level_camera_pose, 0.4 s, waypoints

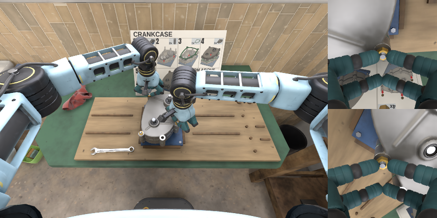R 66 502 290, 7 100 5, -58 0 82, 8, tips 19 -11 109, 19 13 109, -19 7 109, -19 -7 109. L -59 501 434, 1 100 9, -100 0 9, 6, tips 19 12 109, 19 -11 109, -19 -7 109, -19 7 110. Base. Head 0 55. Camera 607, 0 82 57, 100 0 0
R517626322507600505442500582008t500500500i500500500m500500500r500500500 L485625358501600509400500509006t500500500i500500500m500500500r500500500 B500500500 E500500

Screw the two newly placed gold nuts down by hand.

R517626318508600497537500593000t500505497i500492496m500494495r500506495 L489626356508600504454500589000t500495497i500509496m500505495r500495495
